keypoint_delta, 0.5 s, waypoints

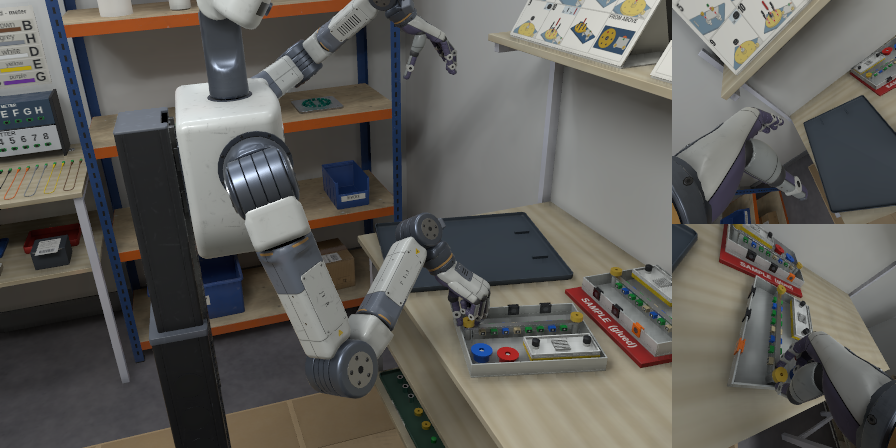R 232 763 1073, -1 100 -1, 94 1 -35, 8, tips 9 30 124, 21 62 125, 6 45 69, -10 42 62, -21 40 56. L 209 350 1526, 0 100 0, -97 0 -23, 96, tips 15 12 123, 21 -106 124, 4 -106 125, -13 -107 122, -28 -104 102. Base. Camera 814, -3 44 90, 100 6 0

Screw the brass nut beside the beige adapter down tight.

R500500500494499502507499497t508494500i494506500m500500499r500500500l500500500 L500500501 B500500500
